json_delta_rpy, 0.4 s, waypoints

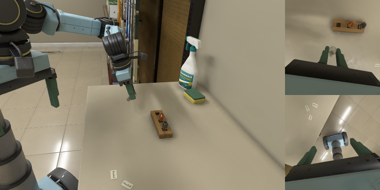R 416 -21 242, 0 0 -100, 0 -100 0, 110. L 402 369 108, 25 18 -95, 59 -81 0, 24. Camera 794 -171 492, -47 73 -50, 83 56 4

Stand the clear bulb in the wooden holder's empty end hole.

{"right": {"position": {"x": 0.1, "y": 0.1, "z": -0.1}}, "left": {"position": {"x": 44.2, "y": 29.9, "z": -1.1}, "rotation": {"roll": 11.3, "pitch": -15.9, "yaw": -18.4}, "grip": 0.19}}
